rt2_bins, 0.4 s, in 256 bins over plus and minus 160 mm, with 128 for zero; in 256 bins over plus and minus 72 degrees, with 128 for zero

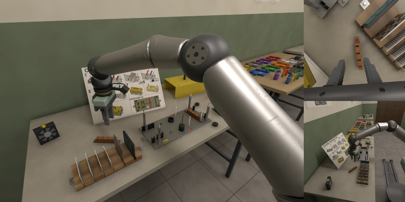R 674 155 123, -1 0 -100, -77 63 1, 38. Base. Camera 137 275 511, 73 -46 -51, -53 -84 -1

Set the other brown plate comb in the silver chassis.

0 131 147 82 128 128 133 160 128 128 128
